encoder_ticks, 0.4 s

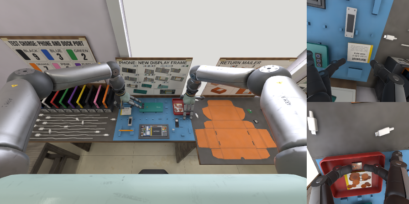R joints 82 25 -116 66 -62 7 -46, 591 -231 10, -6 0 -100, -100 1 6, 24, tips 0 -22 129, 23 89 140, 0 20 131, -23 93 137. L joints 80 29 -102 78 -71 -5 54, 574 190 50, 0 0 -100, -10 100 0, 61, tips 0 40 145, 23 -103 129, 0 -38 147, -23 -103 129. Torso joints 806. Base. Head 0 54. Camera 130 0 721, 59 0 -81, 0 -100 0
2983,2335,723,2793,1341,2132,1523,24,0,-22,129,23,89,140,0,20,131,-23,93,137,2956,2381,884,2932,1238,1990,2663,61,0,40,145,23,-103,129,0,-38,147,-23,-103,129,806,0,0,2048,2048,2661

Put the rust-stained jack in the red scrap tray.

3002,2352,734,2839,1323,2122,1544,14,0,-16,129,23,103,129,0,15,131,-23,103,129,2956,2382,884,2933,1238,1990,2663,61,0,40,145,23,-103,128,0,-39,146,-23,-102,129,806,0,0,2048,2050,2661
